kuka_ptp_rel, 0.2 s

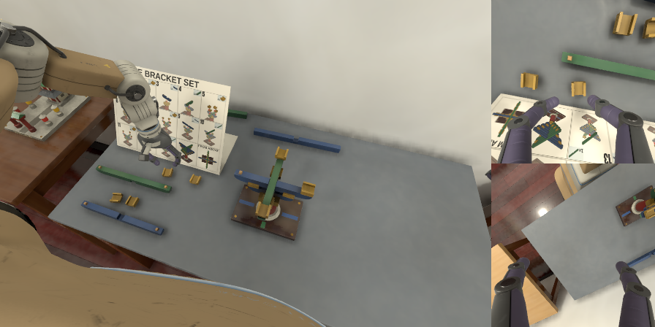R joints 136 39 -115 111 -84 34 95, 353 -292 422, 0 0 -100, 49 87 -1, 126, tips 0 -74 146, 0 74 147. L joints 83 46 -126 72 -49 7 49, 394 442 77, 0 -1 -100, -32 95 0, 42, tips 0 30 147, 0 -29 147. Torso joints 602. Base. Head 23 54. Camera 83 30 701, 53 22 -82, 39 -92 0

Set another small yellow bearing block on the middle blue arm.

L: PTP_REL {A1 -0.75, A2 0.49, A3 -0.21, A4 -1.10, A5 1.05, A6 0.25, A7 -1.47}
L: GRIP(42.1)
